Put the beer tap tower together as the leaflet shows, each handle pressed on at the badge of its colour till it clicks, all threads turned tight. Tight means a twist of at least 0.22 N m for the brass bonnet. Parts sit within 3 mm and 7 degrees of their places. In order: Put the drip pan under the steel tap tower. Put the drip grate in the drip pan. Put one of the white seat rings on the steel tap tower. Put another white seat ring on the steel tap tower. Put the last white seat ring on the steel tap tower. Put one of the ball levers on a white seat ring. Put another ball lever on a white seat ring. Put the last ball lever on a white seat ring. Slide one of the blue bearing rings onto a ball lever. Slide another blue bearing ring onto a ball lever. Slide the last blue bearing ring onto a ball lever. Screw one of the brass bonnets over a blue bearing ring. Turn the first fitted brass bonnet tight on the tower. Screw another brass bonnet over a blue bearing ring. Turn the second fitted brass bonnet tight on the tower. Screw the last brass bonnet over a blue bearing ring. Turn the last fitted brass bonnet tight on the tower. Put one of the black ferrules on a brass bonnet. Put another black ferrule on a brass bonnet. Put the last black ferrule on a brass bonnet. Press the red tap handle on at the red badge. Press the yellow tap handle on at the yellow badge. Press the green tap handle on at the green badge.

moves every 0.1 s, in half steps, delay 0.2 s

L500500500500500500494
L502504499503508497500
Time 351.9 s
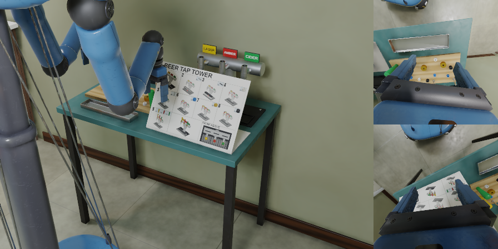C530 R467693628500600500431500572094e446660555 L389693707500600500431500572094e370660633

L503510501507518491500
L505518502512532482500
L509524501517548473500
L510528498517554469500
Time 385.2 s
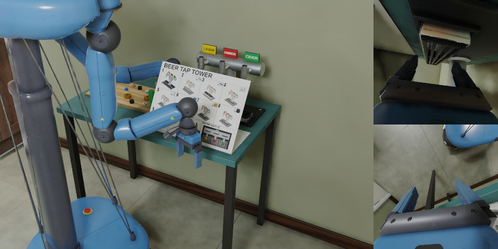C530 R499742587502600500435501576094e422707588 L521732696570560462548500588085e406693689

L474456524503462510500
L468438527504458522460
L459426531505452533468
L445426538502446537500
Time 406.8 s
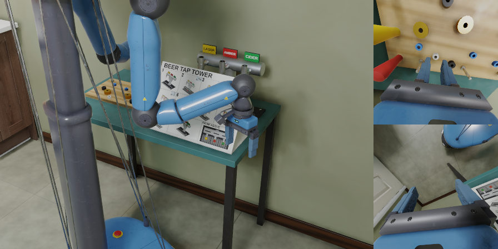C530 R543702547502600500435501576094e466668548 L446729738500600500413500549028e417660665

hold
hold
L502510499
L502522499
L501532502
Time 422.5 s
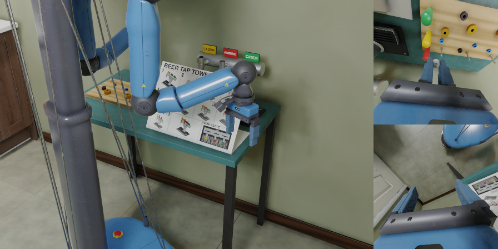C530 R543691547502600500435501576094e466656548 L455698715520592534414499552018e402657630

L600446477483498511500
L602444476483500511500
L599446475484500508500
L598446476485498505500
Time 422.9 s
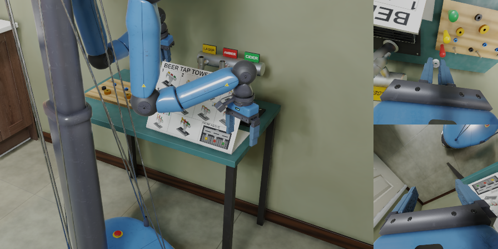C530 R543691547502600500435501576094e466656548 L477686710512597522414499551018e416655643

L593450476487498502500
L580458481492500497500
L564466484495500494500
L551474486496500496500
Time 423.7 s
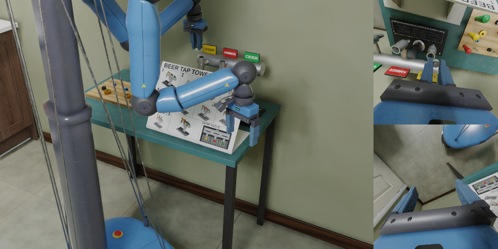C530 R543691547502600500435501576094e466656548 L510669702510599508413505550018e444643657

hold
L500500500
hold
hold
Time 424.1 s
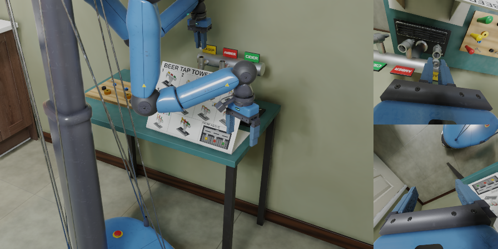C530 R543691547502600500435501576094e466656548 L514668701509599506413505549018e447641658

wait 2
L500518500501500506500
L501534502501500511500
L502540504507500505500
L501538502513500496500
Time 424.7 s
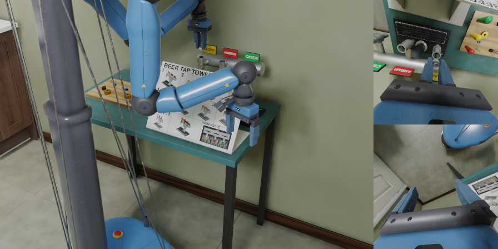C530 R543691547502600500435501576094e466656548 L514670701507600506413503549018e447641658

L500526500
L499512498
L500506500
L500504500
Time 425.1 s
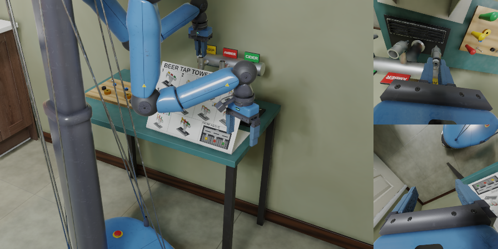C530 R543691547502600500435501576094e466656548 L514677702507599512413500549018e445643655

L499502498
hold
L498502496495500503500
L496504496490500507500
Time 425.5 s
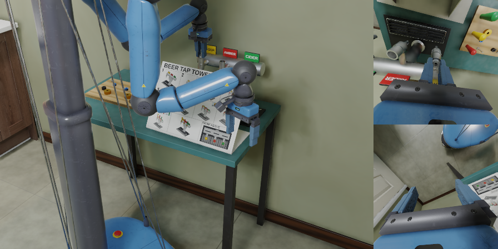C530 R543691547502600500435501576094e466656548 L514678701507599512413500549018e444643655

L499502498487500509500
L500502500485500510500
L500502500489500505500
L500500500495500503500
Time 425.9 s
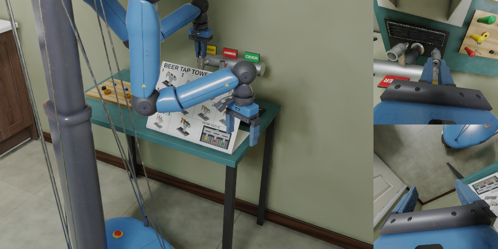C530 R543691547502600500435501576094e466656548 L514679701503600506413500549018e446641657

hold
hold
hold
L500500500500500500510
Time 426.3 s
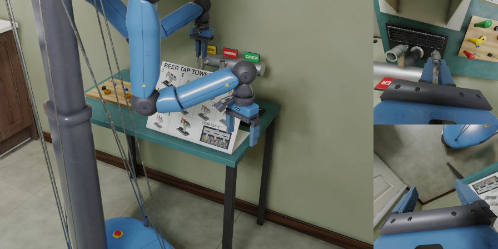C530 R543691547502600500435501576094e466656548 L514679701499600500413499549018e449639659

hold
hold
hold
hold
hold
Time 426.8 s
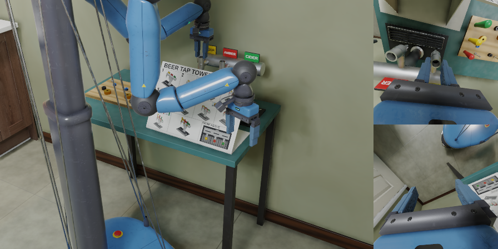C530 R543691547502600500435501576094e466656548 L514679701499600500413499549028e449639659

L492486506
L480474514501500497504
L460478527503500496500
L437492540503500496500
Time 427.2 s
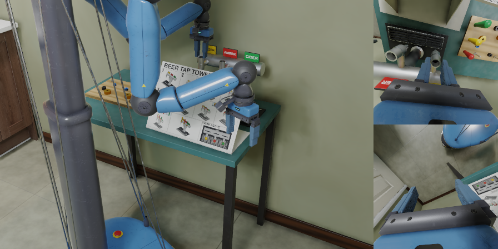C530 R543691547502600500435501576094e466656548 L513678702500600500413499549028e448639660

L420516555
L412538561501500502500
L410556562
L413566559
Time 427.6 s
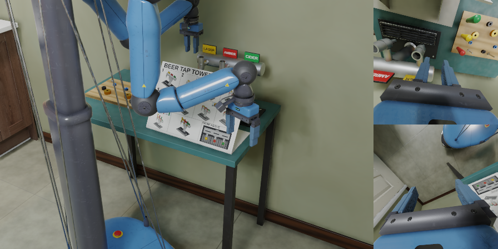C530 R543691547502600500435501576094e466656548 L501677710502600502413501549032e441643661

L417572557
L419576553499500503500
L425584551
L430586548
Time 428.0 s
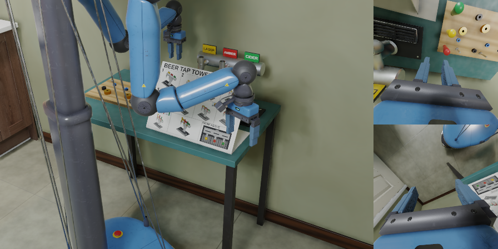C530 R543691547502600500435501576094e466656548 L482691723501600502413500549032e430647662

L436584543500500500500
L444578536
L459564529500500500500
L472550520
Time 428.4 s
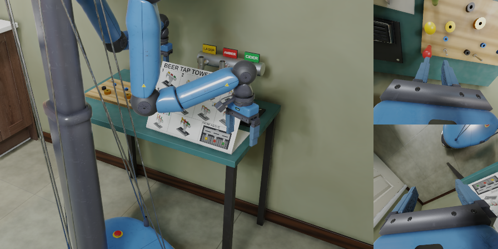C530 R543691547502600500435501576094e466656548 L466709734500600500413500549032e424647665

L483536511
L491524504
L497512504
L498506501
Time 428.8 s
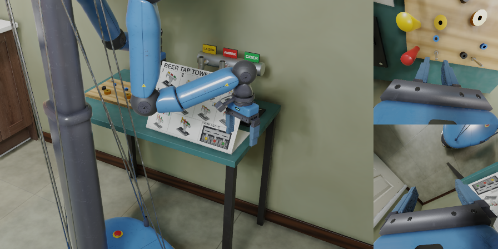C530 R543691547502600500435501576094e466656548 L459721738500600500413500549032e423646669

L500502500
hold
hold
hold
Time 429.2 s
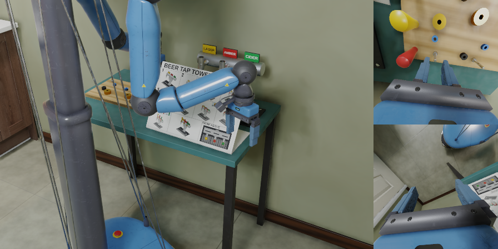C530 R543691547502600500435501576094e466656548 L458723739500600500413500549032e423646670

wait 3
L502512499498500501500
L502526499
L502538499
L499544498
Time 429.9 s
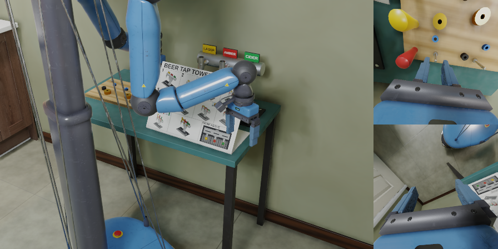C530 R543691547502600500435501576094e466656548 L459724739500600500413500549032e423645670

L500540500
L500532500500500500468
L500516500
L499506498
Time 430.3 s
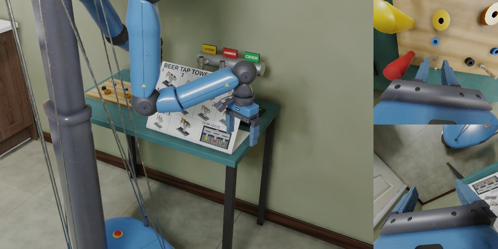C530 R543691547502600500435501576094e466656548 L459733739500600499413500549032e425643674

hold
hold
hold
hold
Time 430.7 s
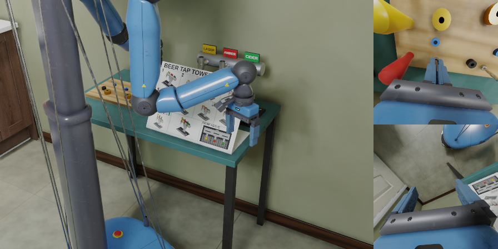C530 R543691547502600500435501576094e466656548 L459736739500600500413500549007e426642675

hold
L500480500
L500460500
L505446497502500499500
L510436493
L522420485502500499500
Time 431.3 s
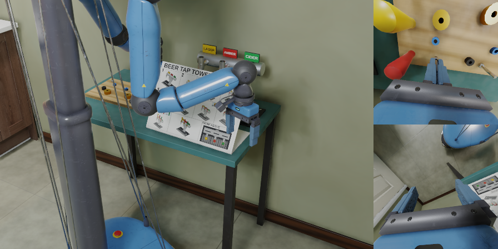C530 R543691547502600500435501576094e466656548 L459732739500600500413500549007e425643673

L534404479504500498500
L548398472505500497500
L563400464505502497500
L573406459507502496500
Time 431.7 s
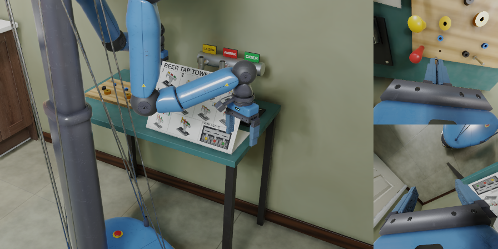C530 R543691547502600500435501576094e466656548 L463714736501600502413500549007e423647666

L579410456506502495500
L582416455506502495500
L586420453505502497500
L587426450504502498500
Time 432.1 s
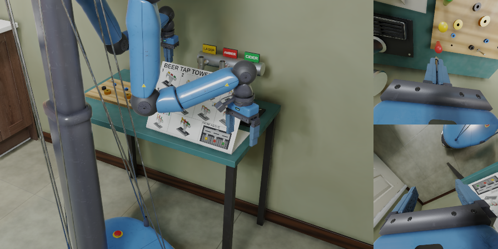C530 R543691547502600500435501576094e466656548 L476696728503600507413499550007e427648661

L589428449
L591434444
L591438441
L594448438496498500500
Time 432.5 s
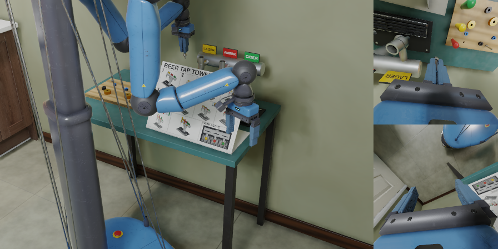C530 R543691547502600500435501576094e466656548 L497677717506599511414499551007e437645660

L597460434494498501500
L593476431491498504500
L585490433489498505500
L570500443491498504500
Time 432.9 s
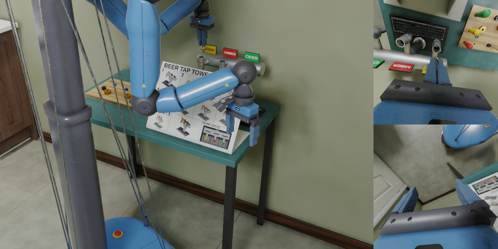C530 R543691547502600500435501576094e466656548 L518665703505600508414500550007e452637660

L553506458493498504500
L533508472495500503500
L519508484496500500500
L508506494
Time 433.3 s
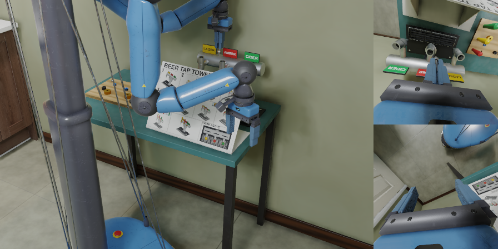C530 R543691547502600500435501576094e466656548 L533665691500600503413499549007e464628658

L502502499
hold
L500500500
hold
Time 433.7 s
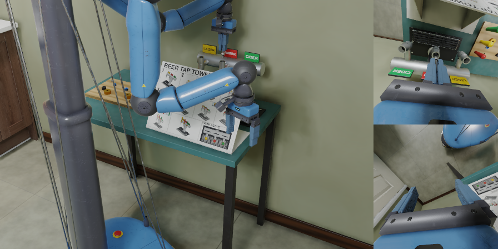C530 R543691547502600500435501576094e466656548 L537667688500600500413500549007e465626657

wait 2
L500510500
L497520499
L497524499
L500524500
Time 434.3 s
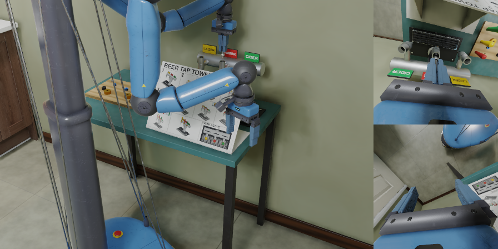C530 R543691547502600500435501576094e466656548 L537668688500600500413500549007e465626657

L500526500
L499524498
L500512500
L500502500
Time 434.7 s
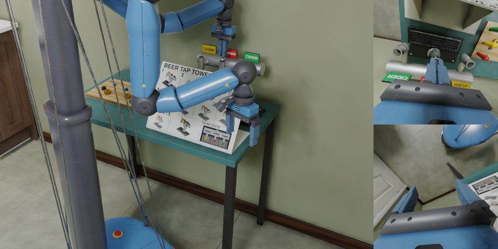C530 R543691547502600500435501576094e466656548 L537674688500600500413500549007e464628657

hold
hold
L500506500
L500512500
L500514500
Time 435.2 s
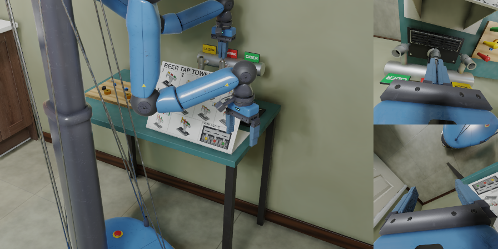C530 R543691547502600500435501576094e466656548 L537675688500600500413500549007e464628657

L500512500
L497508499
hold
L500498500
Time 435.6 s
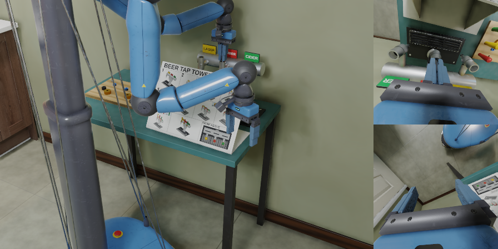C530 R543691547502600500435501576094e466656548 L537678688500600500413500549007e464628657

hold
L500500500500500500525
L500500500
hold
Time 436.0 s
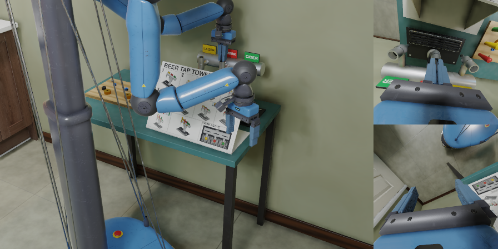C530 R543691547502600500435501576094e466656548 L537678688500600500413500549007e464628657

hold
hold
hold
hold
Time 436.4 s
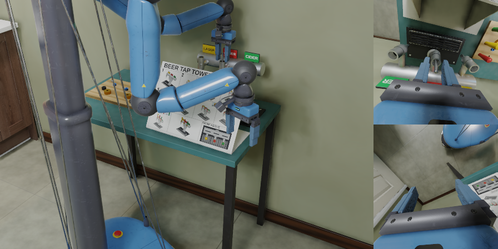C530 R543691547502600500435501576094e466656548 L537678688500600500413500549032e464628657

hold
L498482501
L498462501
L495448503502500499500
L489444505504500498500
L478452513505500497500
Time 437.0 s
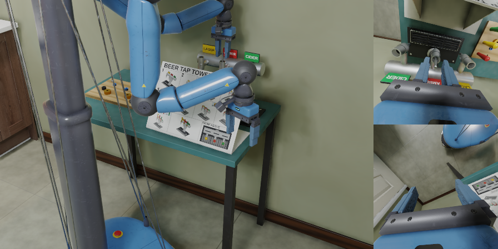C530 R543691547502600500435501576094e466656548 L537673688500600500413500549032e464628657

L461468526507500496500
L440488541508500494500
L419506553510500493500
L406520562509498496500
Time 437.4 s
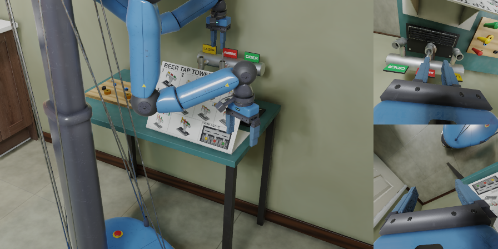C530 R543691547502600500435501576094e466656548 L532664692503600504413500549032e461630657

L400528565506498499500
L400534565504500500500
L402540564503500501500
L404546563
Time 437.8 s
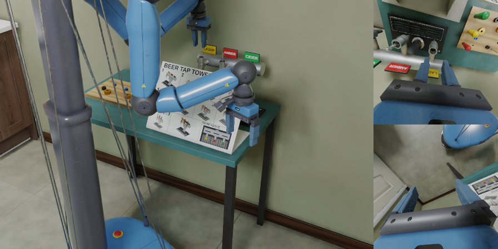C530 R543691547502600500435501576094e466656548 L512668704506599510412501548032e447641659

L403550561497500504500
L404552559
L404556559496500502500
L406558558495500503500
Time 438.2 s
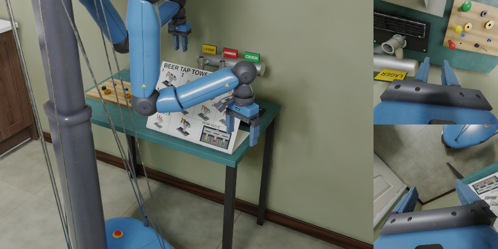C530 R543691547502600500435501576094e466656548 L488679720505599510413500549032e434646660

L408560557496500504500
L407560555497500504500
L409562554497500504500
L409562554497500504500
